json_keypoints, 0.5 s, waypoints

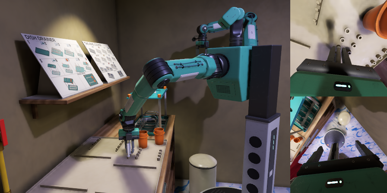R 399 -178 525, 0 0 -100, 0 -100 0, 110. L 340 603 36, 0 0 -100, -61 -79 0, 22. Base. Camera -530 1232 546, 74 -64 -19, -66 -75 -4
{"right": {"points": [398.7, -178.1, 645.0, 398.8, -113.3, 524.9, 399.0, -243.3, 525.1]}, "left": {"points": [339.7, 603.2, 156.2, 327.4, 586.7, 36.2, 352.7, 619.7, 36.2]}, "base": [0.0, 0.0, 0.000]}

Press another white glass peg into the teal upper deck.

{"right": {"points": [398.7, -178.6, 645.0, 398.8, -113.8, 524.9, 399.0, -243.8, 525.1]}, "left": {"points": [340.0, 602.9, 161.2, 332.3, 592.3, 41.2, 348.4, 613.4, 41.2]}, "base": [-0.3, 0.1, -0.001]}
